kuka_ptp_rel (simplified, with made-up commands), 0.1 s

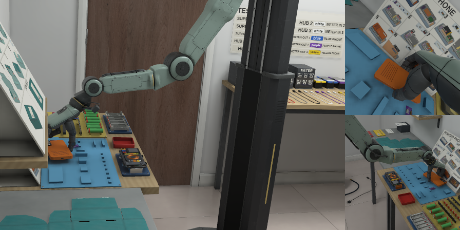R joints 13 26 57 5 -45 -8, 738 -118 30, 2 0 -100, 99 -13 2, 73, tips 20 10 149, 30 102 150, 8 103 150, -14 52 67. Torso joints 779. Camera 1319 1511 705, -53 -80 -29, -85 53 9

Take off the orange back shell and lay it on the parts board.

PTP_REL {A1 -0.01, A2 0.17, A3 -0.68, A4 0.03, A5 0.51, A6 -0.05}
GRIP(58.7)
SET_thumb({thumb_x -0.9, thumb_y -9.5, thumb_z 1.5})
SET_index({index_x 0.4, index_y 4.6, index_z 0.4})
SET_middle({middle_x 0.2, middle_y 4.5, middle_z 1.0})
